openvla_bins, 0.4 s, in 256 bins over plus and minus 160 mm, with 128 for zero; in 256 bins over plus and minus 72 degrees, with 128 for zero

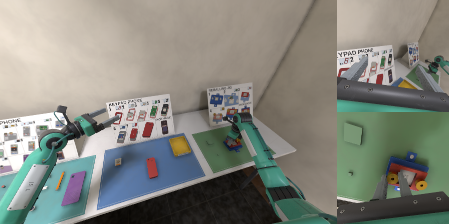R 410 199 803, 1 78 63, 74 -43 52, 24. L -270 10 559, 63 -43 65, 78 28 -57, 110. Base. Camera 1525, 0 -78 -63

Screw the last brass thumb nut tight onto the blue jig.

124 130 127 127 113 116 91 128 128 128 128 128 128 255 128 128 128
